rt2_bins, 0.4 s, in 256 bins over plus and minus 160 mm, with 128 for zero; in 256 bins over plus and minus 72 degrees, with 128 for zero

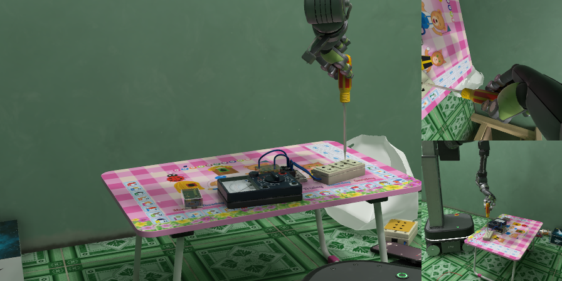R 268 -462 520, -42 -53 -74, 78 -62 -1, 19, tips 17 35 112, 27 69 114, 7 70 114, -12 47 55, -26 42 54. Camera -175 918 766, 47 -85 -26, -88 -47 -5

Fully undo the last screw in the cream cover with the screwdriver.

0 130 126 127 128 128 65 243 128 128 128 128 128 128 128 128 128 128 128 128 128 128 128
